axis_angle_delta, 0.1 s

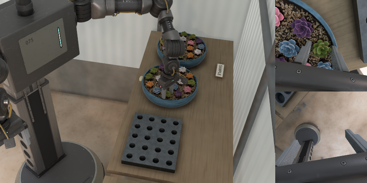R 482 -411 485, 0 0 -100, 0 -100 0, 110. L 456 447 82, 0 0 -100, -12 -99 0, 46. Base. Camera 1128 -640 1289, -45 57 -69, 77 64 2

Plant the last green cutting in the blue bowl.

right position: 0.0 0.0 0.0
left position: 0.0 -0.1 2.4; rotation: 0.06 0.10 0.99 0.1
base: 0.0 0.0 0.0
